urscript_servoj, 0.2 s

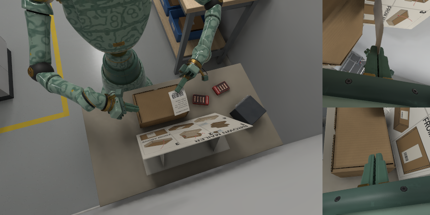R joints 48 24 -44 92 -126 77 -77, 519 -12 137, 16 76 -62, 97 0 26, 2. L joints 21 60 -38 111 -60 18 32, 491 192 152, 61 -77 -20, 35 3 94, 0. Torso joints 378. Base. Camera 833 -51 946, -33 17 -93, 31 95 6
servoj([0.8399, 0.4169, -0.7753, 1.6115, -2.2000, 1.3381, -1.3460]) # right
rq_move(251) # right
servoj([0.3667, 1.0461, -0.6581, 1.9340, -1.0471, 0.3209, 0.5510]) # left
rq_move(255) # left
set_torso([0.378])
set_base([0.000, 0.000, 0.0000])

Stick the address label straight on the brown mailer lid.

servoj([0.8882, 0.3690, -0.7800, 1.5008, -2.1800, 1.3944, -1.2766]) # right
rq_move(250) # right
servoj([0.5342, 1.0355, -0.9103, 2.0061, -1.1900, 0.1753, 0.7727]) # left
